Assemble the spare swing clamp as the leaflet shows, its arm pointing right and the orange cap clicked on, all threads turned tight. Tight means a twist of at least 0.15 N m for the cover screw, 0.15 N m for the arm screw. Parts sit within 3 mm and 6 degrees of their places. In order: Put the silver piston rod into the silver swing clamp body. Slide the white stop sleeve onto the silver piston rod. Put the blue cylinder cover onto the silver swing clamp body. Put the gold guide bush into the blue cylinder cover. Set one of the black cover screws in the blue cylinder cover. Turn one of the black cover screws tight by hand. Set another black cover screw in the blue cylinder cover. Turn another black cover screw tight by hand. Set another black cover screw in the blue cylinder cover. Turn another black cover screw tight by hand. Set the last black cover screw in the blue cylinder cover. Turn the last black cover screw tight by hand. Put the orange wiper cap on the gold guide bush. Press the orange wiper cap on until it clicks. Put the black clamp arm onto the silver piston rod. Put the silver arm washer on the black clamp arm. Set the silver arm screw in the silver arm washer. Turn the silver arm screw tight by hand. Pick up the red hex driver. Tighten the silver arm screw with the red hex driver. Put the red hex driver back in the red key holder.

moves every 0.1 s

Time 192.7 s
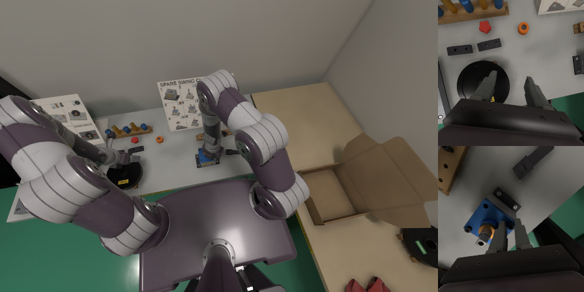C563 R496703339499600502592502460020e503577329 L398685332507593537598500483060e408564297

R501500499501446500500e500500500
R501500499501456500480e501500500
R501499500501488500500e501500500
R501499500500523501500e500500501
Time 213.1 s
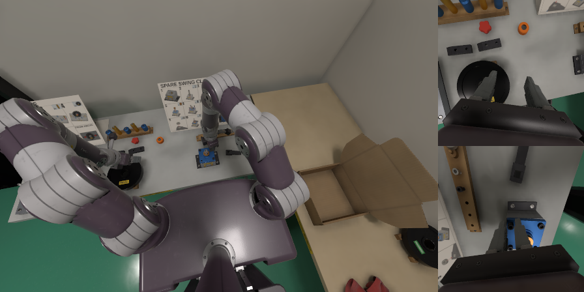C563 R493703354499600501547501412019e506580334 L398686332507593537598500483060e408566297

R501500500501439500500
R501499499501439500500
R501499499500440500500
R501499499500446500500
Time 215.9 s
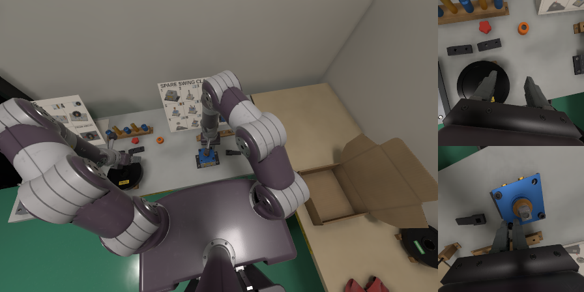C563 R493704354499600501400499503012e506580333 L398686332507593537598500483060e408565296

R501499499500523500500
R501499499500536501500
R501499499500551501500
R501499499500559501500
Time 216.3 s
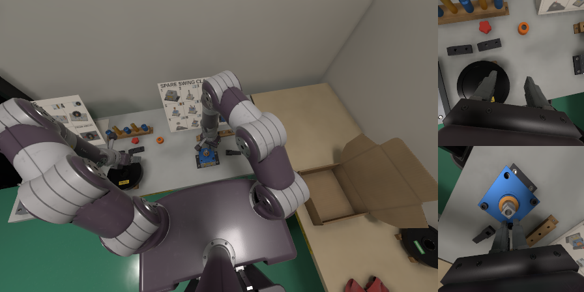C563 R493704354499600501413499549012e506580333 L398686332507593537598500483060e408566296

R501499499500558501500
R501499499500544501500
R501499499500530501500
R501499499500523500500
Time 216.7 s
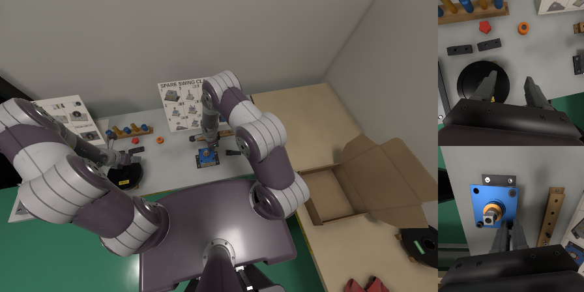C563 R493704354499600501465498594012e506580333 L398686332507593537598500483060e408566296

R501499499500520500500
R501499499500520500500
R501499499500523501500
R501499499500536501500
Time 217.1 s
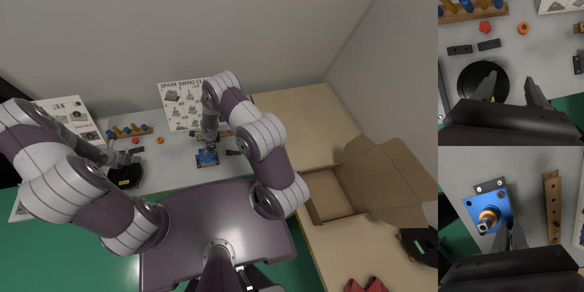C563 R493704354499600501498499600012e506580333 L398686332507593537598500483060e408566296

R501499499500550501500
R502499499499552500500
R502499499499545501500
R502499499500528500500
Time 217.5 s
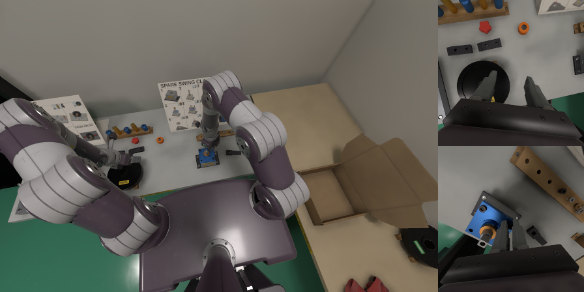C563 R493704354499600501561500579012e506581333 L398686332507593537598500483060e408566296

hold
hold
hold
R501499499500482500510
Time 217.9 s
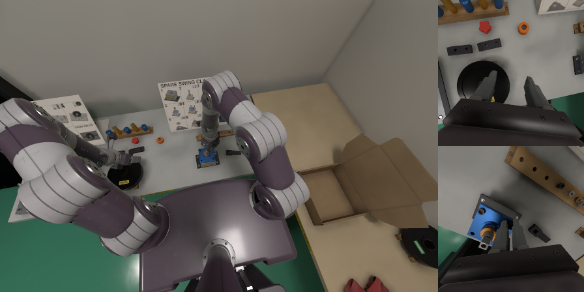C563 R493704354499600501563500578012e506581333 L398686332507593537598500483060e408565296

R501499499500463500507
R501499499501449500500
R501499500501443500500
R501499500500440499500
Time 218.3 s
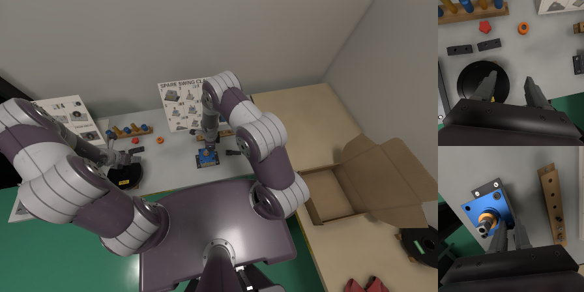C563 R493704354499600501493498600019e506580333 L398686332507593537598500483060e408566297

R501500499500439499500
R501500499500439500500
R501499499500439500500
R501499500501439500500
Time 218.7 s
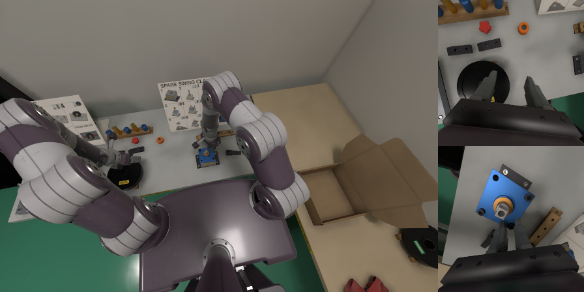C563 R493704354499600501418499558019e506581333 L398686332507593537598500483060e408566297

R501499499501439500500
R501499499500438499500
R502499499500442499500
R501500499500456500500
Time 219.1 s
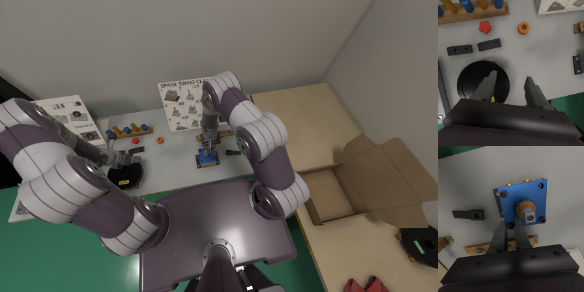C563 R493704354499600501401499484019e506581333 L398686332507593537598500483060e408566297

R501500499500470500500
R501499499501478500500
R502499499501480500500
R502499499500480500500
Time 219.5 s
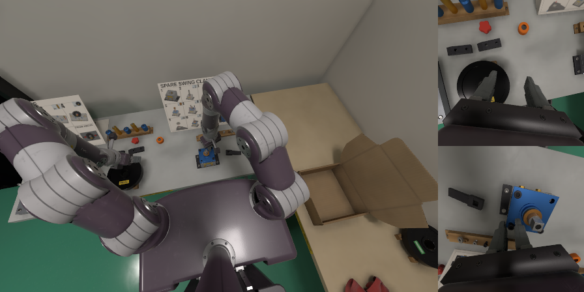C563 R493704354499600502416500445019e506581333 L398686332507593537598500483060e408566297

R501499500500480500500
R501499500500480500500
R501499499500480500500
R501499499500481500500
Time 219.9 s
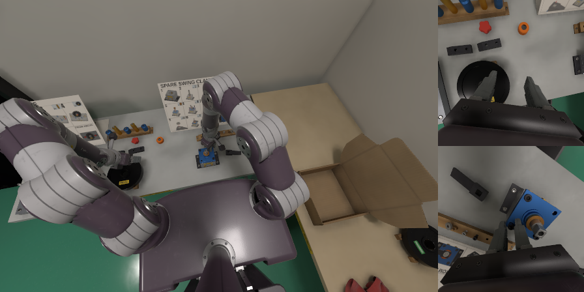C563 R493704354499600501436500423019e506581333 L398686332507593537598500483060e408566297

R501499499501480500500
R501499499501480500500
R501499499500477500500
R501499500500464499500
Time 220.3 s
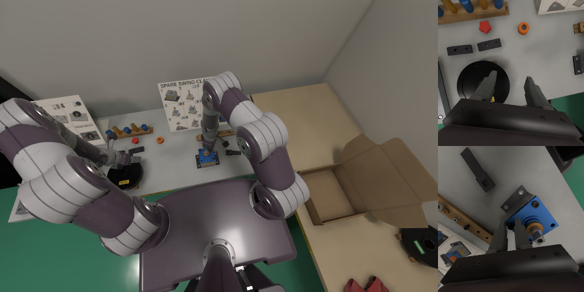C563 R493704354499600501465501406019e506581333 L398686332507593537598500483060e408566297

R502500500501449499500
R501500499501441500500
R501499499500439500500
R501499499500438499500
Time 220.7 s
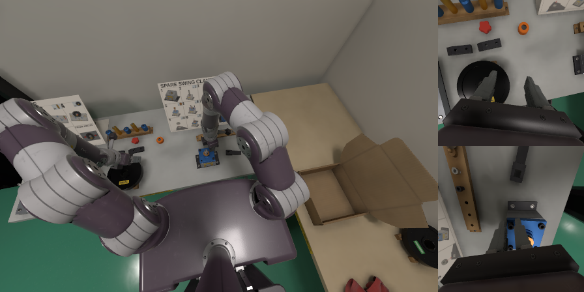C563 R493704354499600501547501412019e506581333 L398686332507593537598500483060e408566297

R502499499501439499500
R501499499501439500500
R501499500500440500500
R501499500500446500500
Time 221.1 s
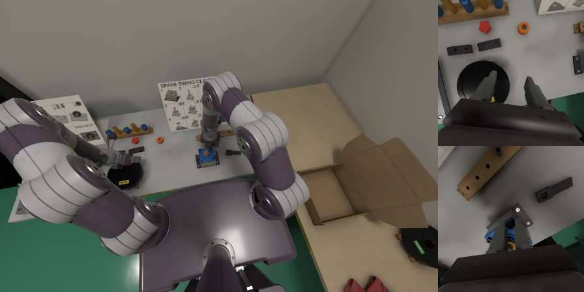C563 R493704354499600501598501479019e506581333 L398686332507593537598500483060e408566297

R501499499501458500481
R501499499501491500500
R502500499500525500500
R502500499499548501500
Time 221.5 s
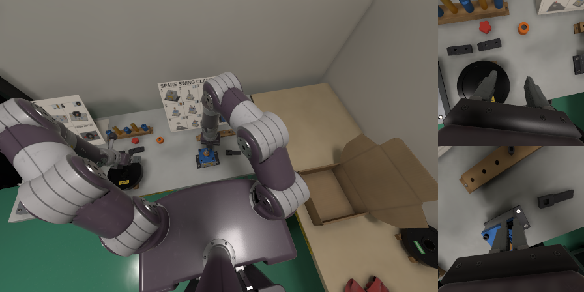C563 R493704354499600501598501478012e506581332 L398686332507593537598500483060e408566297

R502500499499557501500
R502500499500560500500
R502500499500561500500
R501500499499561501500
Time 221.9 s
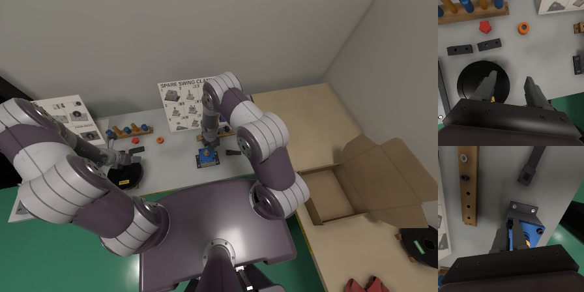C563 R493704354499600502555502416012e507581332 L398686332507593537598500483060e408566297

R501500499499561501500
R501500499499562500500
R501500499499561500500
R501500499500561501500
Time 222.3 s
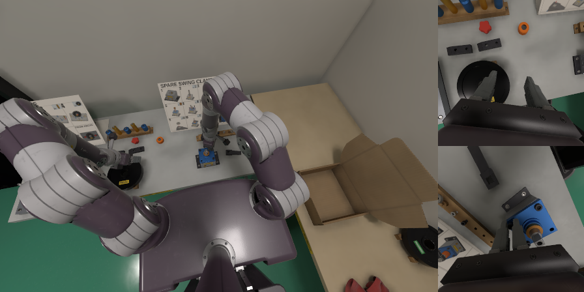C563 R493704354499600501460501408012e506581333 L398686332507593537598500483060e408566297

R501500499500561501500
R501500499499561501500
R501500499499558501500
R501500499500545501500
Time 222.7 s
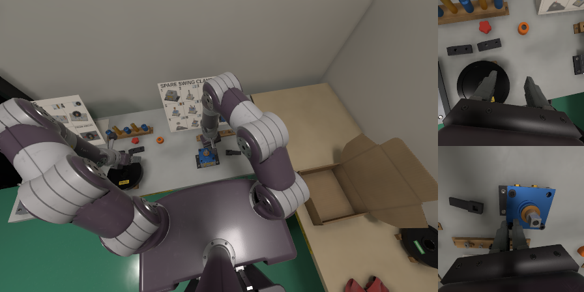C563 R493704354499600501405500470012e506581332 L398686332507593537598500483060e408566297

R501500499500530501500
R501500499500522501500
R501500499500520500500
R501500499500520500500
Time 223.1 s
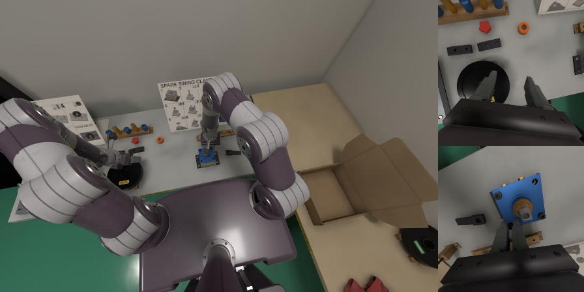C563 R493704354499600502400499503012e506581332 L398686332507593537598500483060e408566297

R501500499500520500500
R501500499500520501500
R501500499500520501500
R501500499500520501500
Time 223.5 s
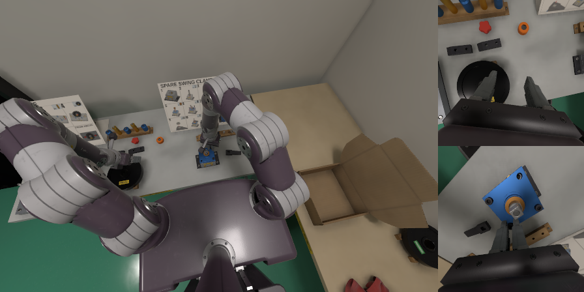C563 R493704354499600502404499529012e506581332 L398686332507593537598500483060e408566297

R501500499500520500500
R501500499499520500500
R501500499499520501500
R501500499500520501500
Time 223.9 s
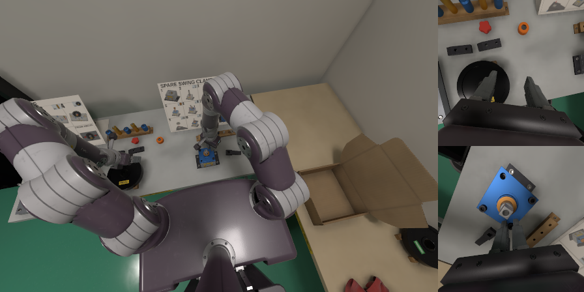C563 R493704354499600501419498558012e506581332 L398686332507593537598500483060e407566297

R502500499500520500500
R502500499500520500500
R501500499500520500500
R501500499500520500500
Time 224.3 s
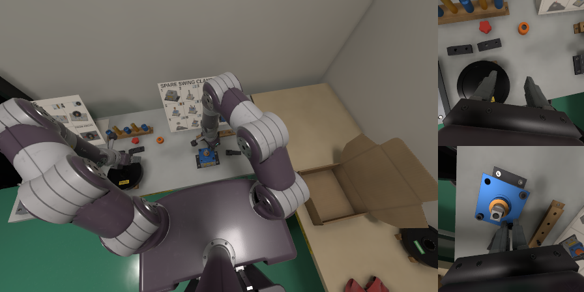C563 R493704354499600501439499579012e506581332 L398686332507593537598500483060e408566297

R501500499500523500500
R501500499500537501500
R502500499500548501500
R502500499500542501500
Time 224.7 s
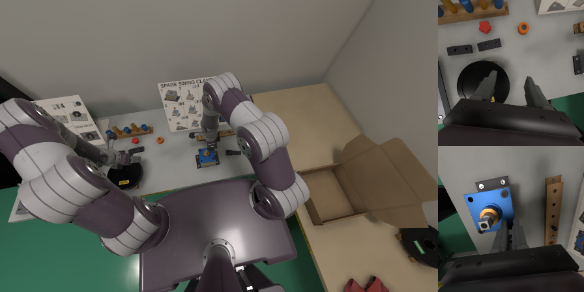C563 R493704354499600501490498599012e506581332 L398686332507593537598500483060e408566297

R502500499500530500500
R502500499500522500500
R502500499500520500500
R502500499500520500500
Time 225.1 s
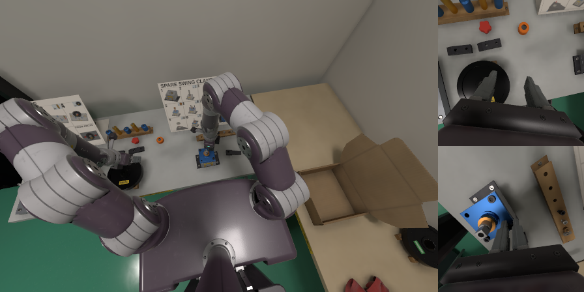C563 R493704354499600502523499597012e507581332 L398686332507593537598500483060e408565297

R502500499499522500500
R502500499499530501500
R502500499500532500510
R502500499500507500508
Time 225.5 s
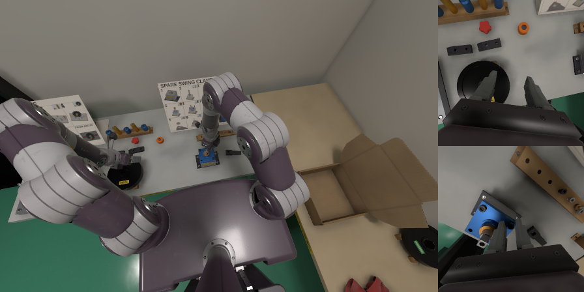C563 R493704354499600501558500581022e507581332 L398686332507593537598500483060e408565297

R501499500500475500500
R501499500501452500500
R501499499501443499500
R501499499501439499500
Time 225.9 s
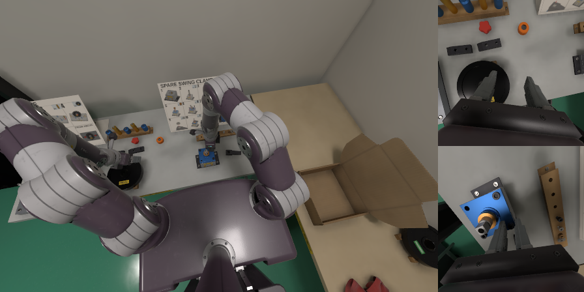C563 R493704354499600501493498600020e506581332 L398686332507593537598500483060e408566297

R500499499500438500500
R501499499500439500500
R501499499500439500500
R501499499501439499500
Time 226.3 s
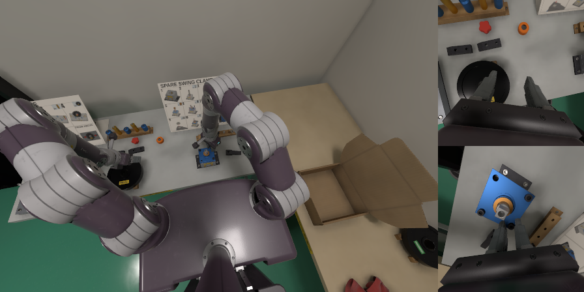C563 R493704354499600501418498557020e507581332 L398686332507593537598500483060e408566297

R501500499501439499500
R501500499500439500500
R501499500500441500500
R502499500500455500500
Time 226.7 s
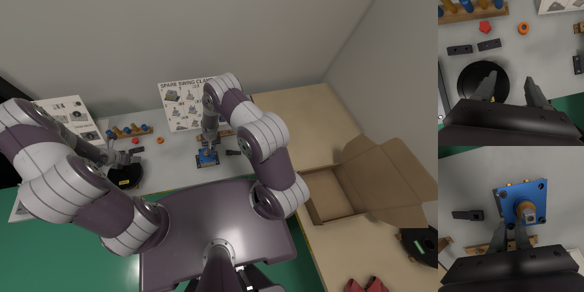C563 R493704354499600501403499476020e507581332 L398686332507593537598500483060e408566297

R502499499500470499500
R501499499500478500500
R500499500501480500500
R501499500501480500500
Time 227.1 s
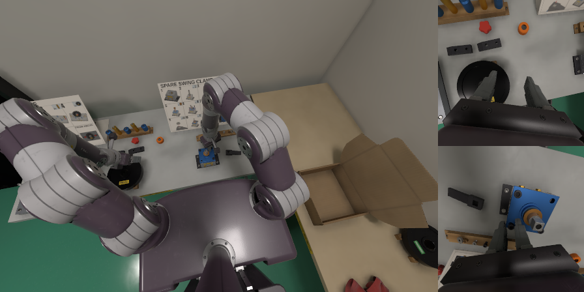C563 R493704354499600501416500446020e507581332 L398686332507593537598500483060e408566297

R501499499500480500500
R501499499500480500500
R501499499500480500500
R501499499500480500500
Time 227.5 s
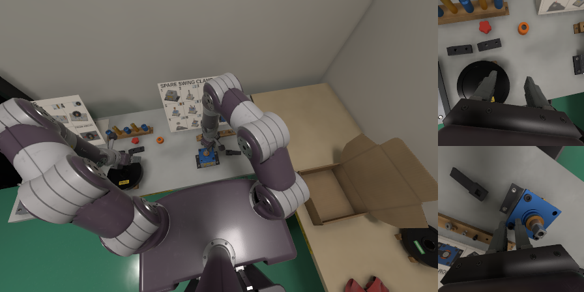C563 R493704354499600501436500423020e507581332 L398686332507593537598500483060e408566297

R502500500500480500500
R502500500501480500500
R501499499501478500500
R501499499500464500500
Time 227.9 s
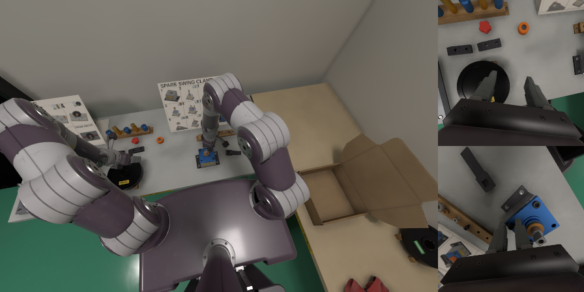C563 R493704354499600501464501407020e507581332 L398686332507593537598500483060e408566297

R501499499500449499500
R501499499501441499500
R501499499501442500500
R501500499500455500500
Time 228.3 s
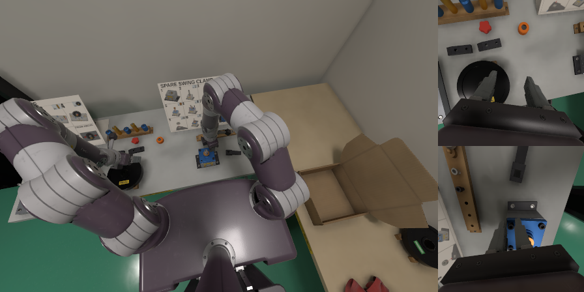C563 R493704354499600501543502410020e507581332 L398686332507593537598500483060e408566297

R502500499500471500500
R501499499501478500500
R501499499501480500500
R501499499500480500500
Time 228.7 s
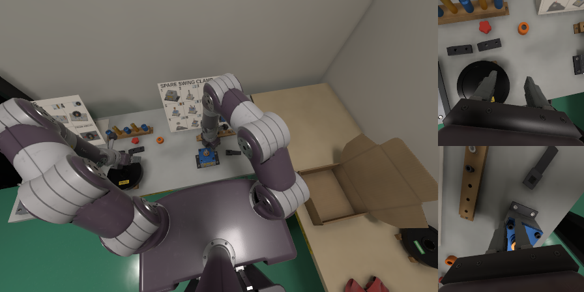C563 R493704354499600502568502427020e507581332 L398686332507593537598500483060e408566297

R501499500500478500500
R501499500500464500500
R502499499501450500500
R502499499501447500500
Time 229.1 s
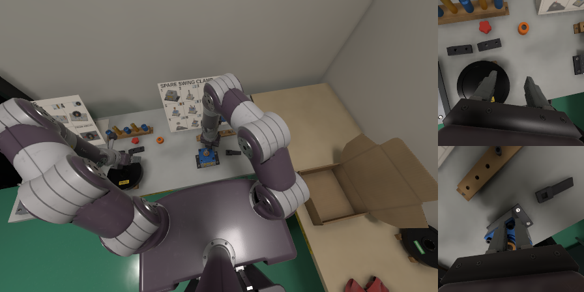C563 R493704354499600501598502479020e507581332 L398686332507593537598500483060e408566297

R501499499501455499500
R501500499500473499500
hold
R501499500
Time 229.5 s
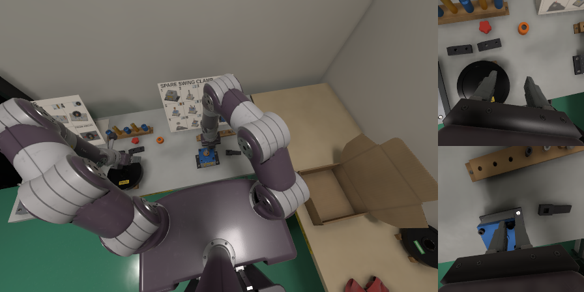C563 R493704354500600501599500512020e507582332 L398686332507593537598500483060e408566297

hold
hold
hold
R501499499500518501480
R501500499500537501500
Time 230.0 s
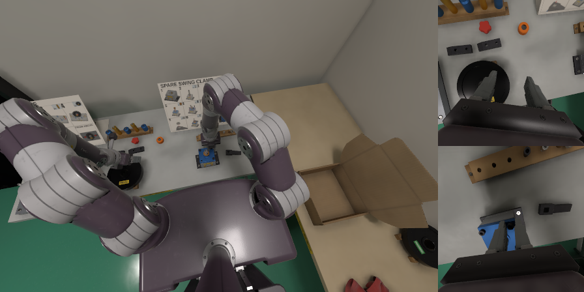C563 R493704354499600501600501503019e507581332 L398686332507593537598500483060e408566297

R501500499500551501500
R502500499500557500500
R502500499499560500500
R502500499499561501500
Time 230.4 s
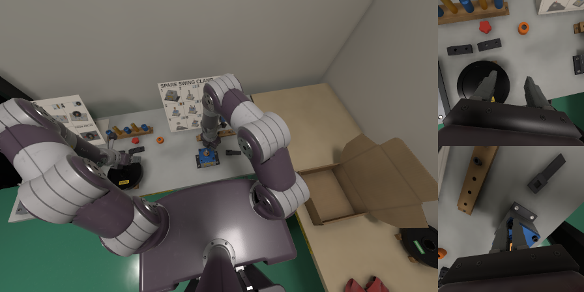C563 R493704354499600501572501430012e507582332 L398686332507593537598500483060e408566297

R502500499500560501500
R502500499500561500500
R502500499499561500500
R502500499499559501500
